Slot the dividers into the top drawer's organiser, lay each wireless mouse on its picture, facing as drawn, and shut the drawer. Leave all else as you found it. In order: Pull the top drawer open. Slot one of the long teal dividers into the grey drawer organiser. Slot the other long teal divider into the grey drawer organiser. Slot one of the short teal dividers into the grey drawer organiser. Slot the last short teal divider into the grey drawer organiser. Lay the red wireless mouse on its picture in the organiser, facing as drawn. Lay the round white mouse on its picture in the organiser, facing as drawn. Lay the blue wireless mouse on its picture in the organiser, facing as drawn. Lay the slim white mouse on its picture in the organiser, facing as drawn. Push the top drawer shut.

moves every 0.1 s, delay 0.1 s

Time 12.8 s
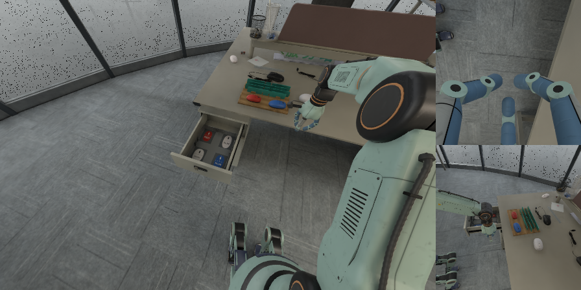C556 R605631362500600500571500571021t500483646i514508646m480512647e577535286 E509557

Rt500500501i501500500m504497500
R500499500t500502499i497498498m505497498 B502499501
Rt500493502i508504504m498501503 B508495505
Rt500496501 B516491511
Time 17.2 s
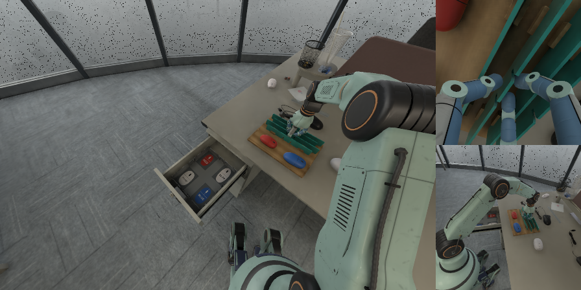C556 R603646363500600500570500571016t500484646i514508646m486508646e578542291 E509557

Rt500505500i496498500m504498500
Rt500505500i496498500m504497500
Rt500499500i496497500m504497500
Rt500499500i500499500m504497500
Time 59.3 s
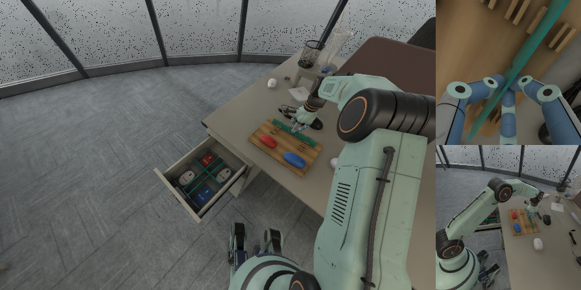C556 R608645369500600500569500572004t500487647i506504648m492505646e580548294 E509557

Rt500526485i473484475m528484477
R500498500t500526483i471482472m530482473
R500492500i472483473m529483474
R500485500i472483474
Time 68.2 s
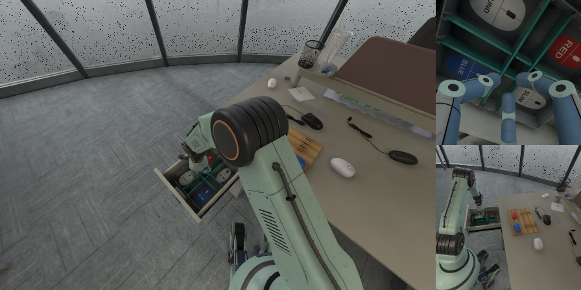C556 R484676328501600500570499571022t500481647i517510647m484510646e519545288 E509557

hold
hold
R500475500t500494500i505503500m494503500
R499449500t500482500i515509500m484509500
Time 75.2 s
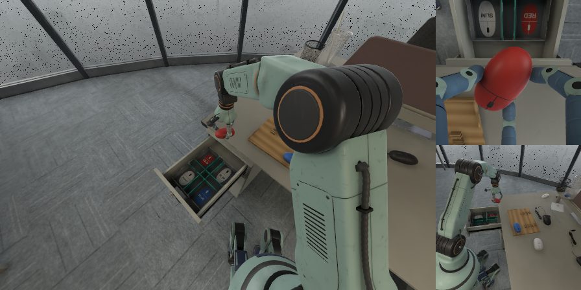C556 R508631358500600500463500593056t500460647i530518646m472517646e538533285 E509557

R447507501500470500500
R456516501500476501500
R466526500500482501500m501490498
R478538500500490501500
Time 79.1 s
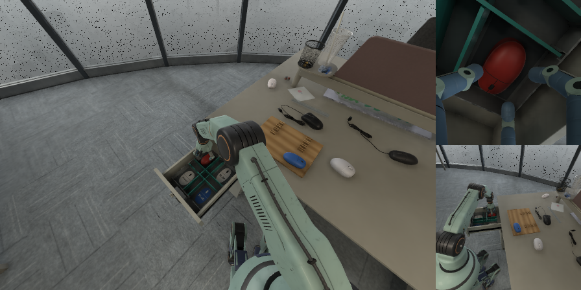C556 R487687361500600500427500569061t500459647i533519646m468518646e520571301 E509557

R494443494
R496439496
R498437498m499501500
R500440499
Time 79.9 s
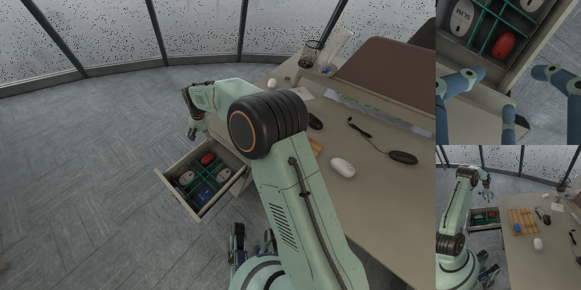C556 R488639358500600500428500569064t500460647i534520647m466520646e528541288 E509557

R540478492500513500500
R550488490499518500500
R557496488499520500500
R560499487500519499500
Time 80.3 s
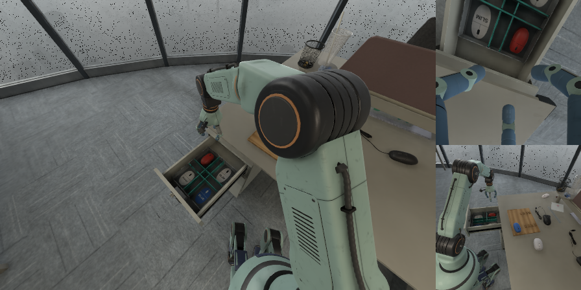C556 R510631353499600500448499585064t500460647i534520647m466520646e540530282 E509557

R559500487500518499500
R560500487499519499500
R561500487499519499500
R561500487500519499500
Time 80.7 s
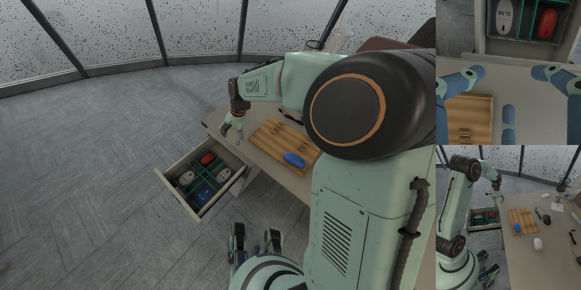C556 R532631348499600500470500595064t500460647i534520647m466520646e551523276 E509557

R562500487500520500500
R561500487499520500500
R561500487499519499500
R560500487500519499500
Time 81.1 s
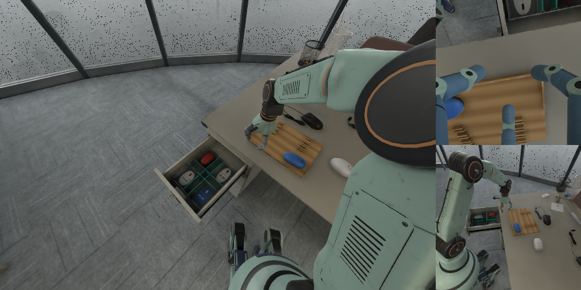C556 R562631341499600500503500600064t500460647i534520647m466520646e560519271 E509557

R560500487500519499500
R561500487499519499500
R561500487499519499500
R560500487500519499500
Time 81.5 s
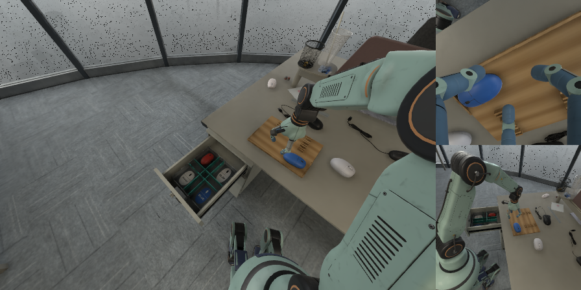C556 R585631336499600500528500596064t500460647i534520647m466520646e569518268 E509557

R560500487500518499500
R560500487500519499500
R560500488500519499500
R560500487500519499500
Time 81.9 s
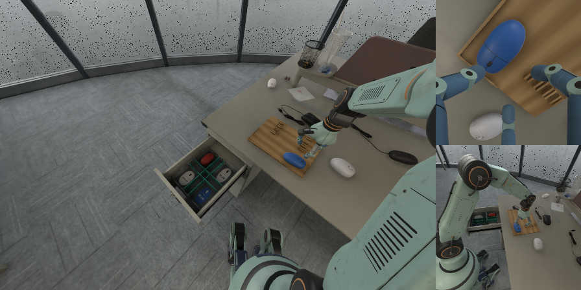C556 R615631329499600500557500582064t500460647i534520647m466520646e578520268 E509557

R558501487499519499500
R555501488499519499500
R547502490500519499500
R541505491500518499500
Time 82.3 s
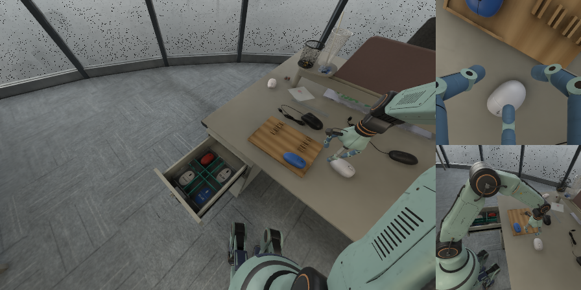C556 R638632323499600500578501563064t500460647i534520647m466520646e588524269 E509557

R537514492500511499500
R533522492
R521516495
R507506498500500500500
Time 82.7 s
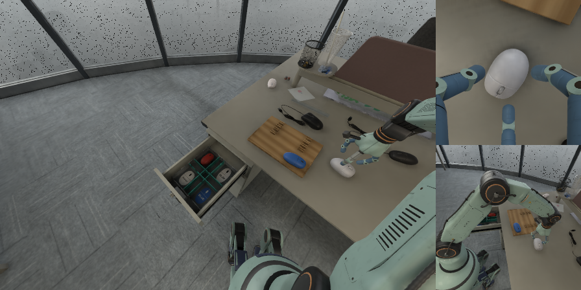C557 R651638320500600500584500555064t500460647i534520647m466520646e596530271 E509557

R500500500
hold
R500500500t500494500i505503500m495503500
R501502500t500484500i514508500m486508500
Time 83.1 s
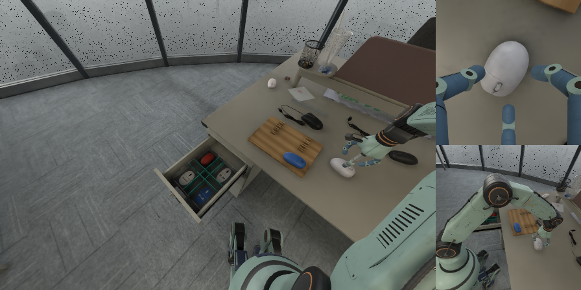C556 R651638320500600500584500555065t500459647i535520647m465520646e597530271 E509557

R502504499
R502504499
R502504499500499499500
R503504499
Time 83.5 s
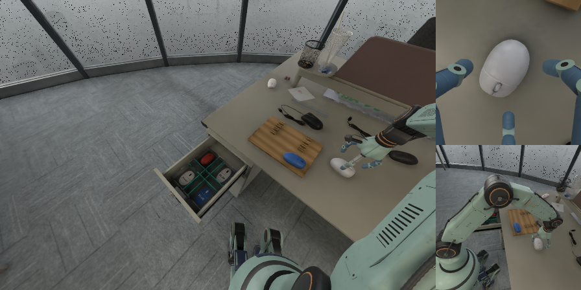C556 R653640320500600500583500555095t500444647i548527647m452528646e598531272 E509557

R503505499500499500500
R502505499
R502505499
R502505499500499500500
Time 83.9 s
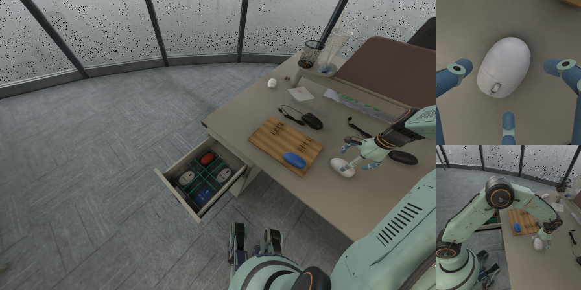C556 R654642319500600500583500556095t500444647i548528647m452528646e599532272 E509557

R502506500
R502510500
R501514499
R500516499
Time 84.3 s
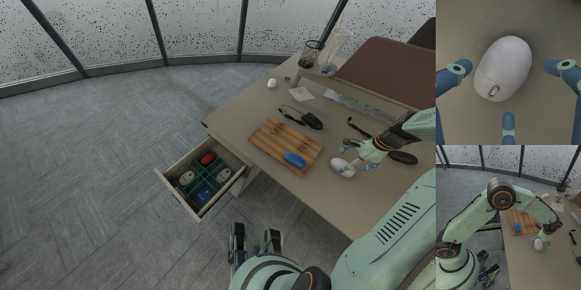C556 R654646319500600500582500557095t500444647i548528647m452528646e600534273 E509557

R500515500
R500509500501500499500
hold
R500500500500500500500
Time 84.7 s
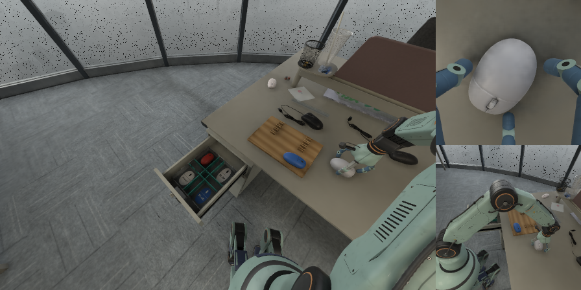C556 R654650319501600501582499557095t500444647i548528647m452528646e601536274 E509557

hold
hold
Rt500505500i496498500m505497500
hold
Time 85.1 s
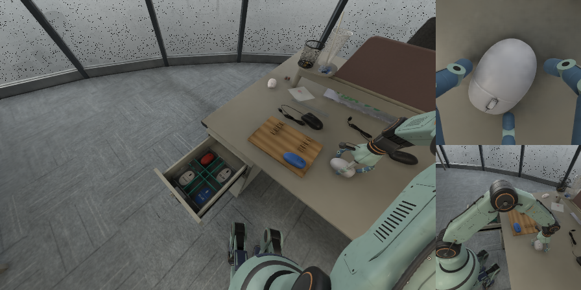C556 R654650319501600500582499557094t500445647i548527647m453527646e601536274 E509557

Rt500505500i496498500
Rt500504500i496498500m504497500
Rt500504500i496498500m504497500
Rt500504500i496498500m504497500
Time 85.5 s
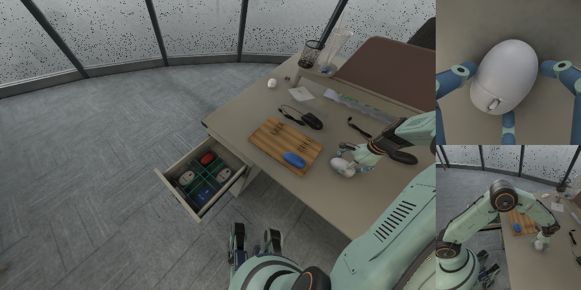C556 R654650319501600500582499557081t500451647i543525647m458524646e601536274 E509557

Rt500505500i496497500m504498500
Rt500505500i496497500m504498500
Rt500501500i500499500m501500500
Rt500505499i493496499m507496499
Rt500511498i486492497m513492497
Rt500515497i481489496m518489496
R500499500i483489496m516490496
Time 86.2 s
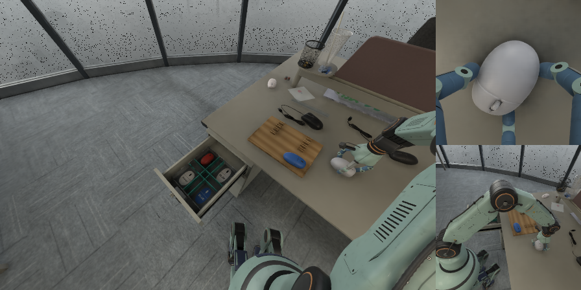C556 R654650319501600500582499557074t500454647i539523646m463522646e601536274 E509557

R500493500
R500485500i486489496m514489496
R500474500
R499465500
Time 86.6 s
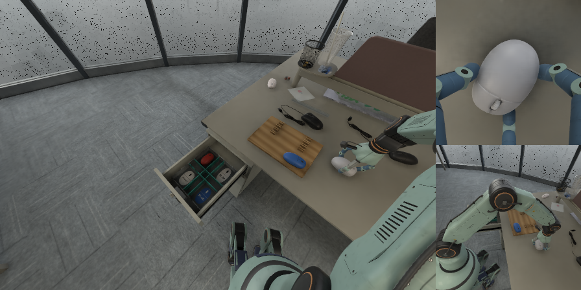C556 R654646319501600500582499557072t500454647i537523646m464522646e599533272 E509557

R493465501500499500500
R484471501500496500500
R465481502500491500500
R448491503500486500500i487488497m514489496
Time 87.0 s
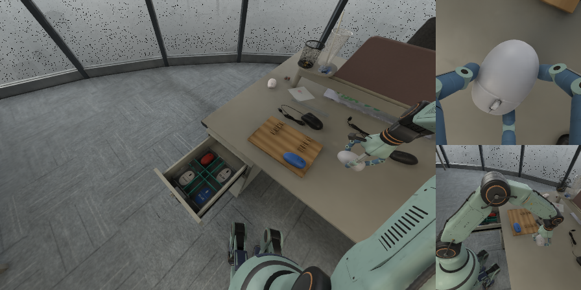C556 R646632320501600501578499562072t500454647i537523646m464522646e591525268 E509557

R440497503499484500500
R437499503499484501500
R436499503500484501500m513488497
R436499503500483501500
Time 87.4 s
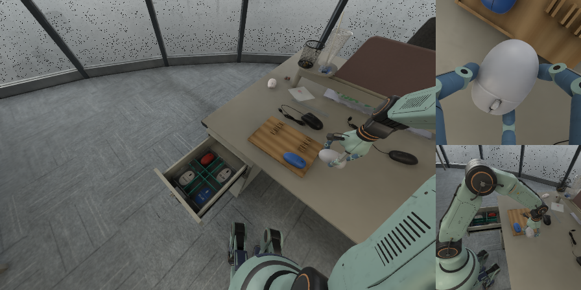C556 R623631321501600500564499577072t500454647i538522646m464522646e578518264 E509557

R436499503500483501500
R437500503500484501500
R437500503500484501500
R435500503500484501500
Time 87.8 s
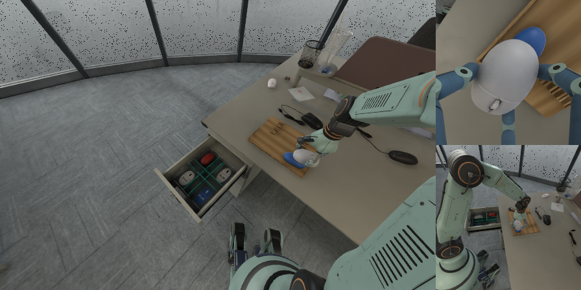C556 R595631323501600500543499590072t500453647i538522646m464521646e568513261 E509557

R436500503500484501500i488488497m512488496
R436499503499483501500
R436499503499483501500
R437500503500484501500
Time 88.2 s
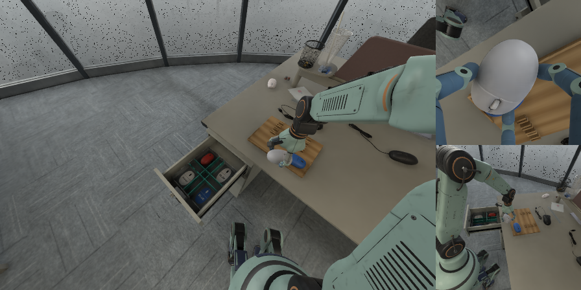C556 R567631324501600500519500598072t500453646i538522646m464521646e560512259 E509557

R435500504500484501500
R436500504500484501500
R436500504500483501500
R435500503500483501500
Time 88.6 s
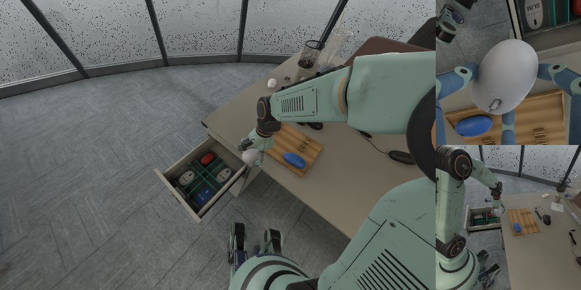C556 R539631326501600500494500600072t500453646i538522646m464521646e553513262 E509557

R436500504500484501500
R436500504500484501500
R436500504500484501500
R436500503499484501500i489488497m511487496
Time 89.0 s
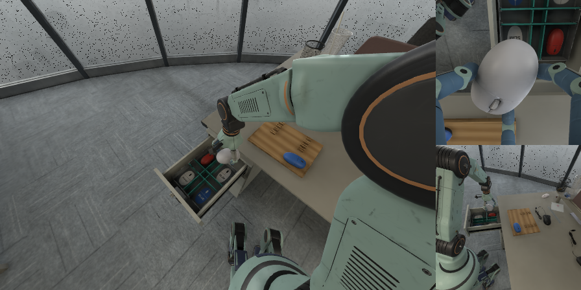C556 R512631328501600500470500595072t500453646i538522646m464521646e542517267 E509557

R436501503499483501500
R436501504500483501500
R437501504500484501500
R438502503500484501500
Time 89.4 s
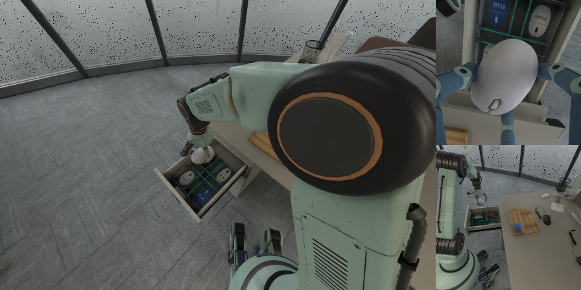C556 R484631330501600500447501585072t500453646i538521646m463520646e528525273 E509557

R445509503500484501500
R455518502500485501500
R468532501500491501500
R479544501
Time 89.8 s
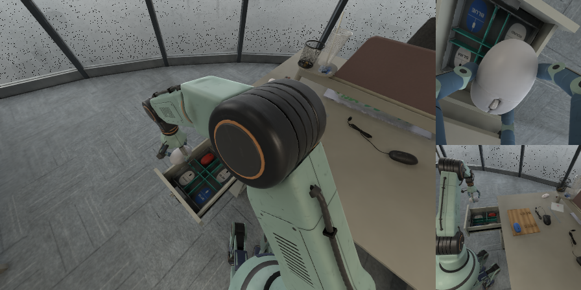C556 R460639331501600499429501571072t500453646i538521646m463520646e515537278 E509557

R490554501
R498560500i490488497m510488496
R501559500
R501556500
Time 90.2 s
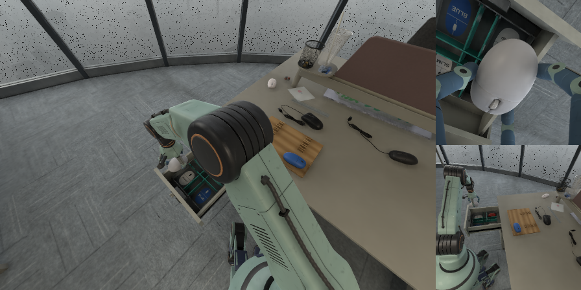C556 R458661331501600499429501570073t500452646i538521646m463520646e508550284 E509557

R501554500
R501550500
R500543500
R500535499
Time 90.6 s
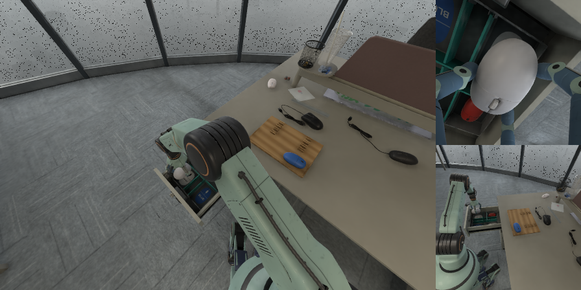C556 R458686331500600499429501571073t500452646i538521646m464520646e504564289 E509557

R500520500
Ri491488497m509487497
hold
hold
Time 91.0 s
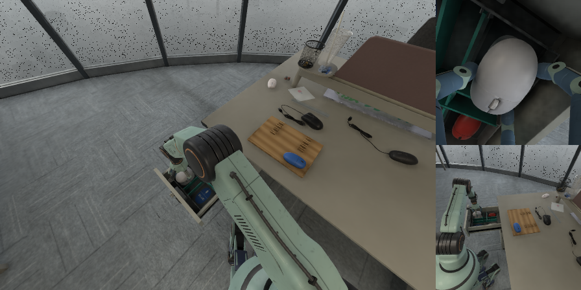C556 R458691331500600500429500571073t500452646i538521646m463519646e503567289 E509557

R500506501501501500500
R501512502501502500500
R501515502
R500514501
